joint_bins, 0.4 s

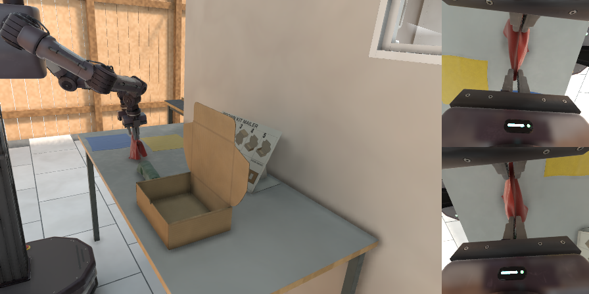R joints 58 22 -81 75 -67 -26 40, 504 -49 932, 10 13 -99, 99 3 10, 3. L joints 31 10 -35 71 -78 -61 19, 502 44 931, 9 -13 -99, -100 -3 -9, 9. Torso joints 919. Base. Camera 137 -1573 1461, 46 82 -34, 88 -47 6

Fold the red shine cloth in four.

129 128 128 128 127 128 128 13 128 128 129 128 126 128 129 12 128 128 128 128
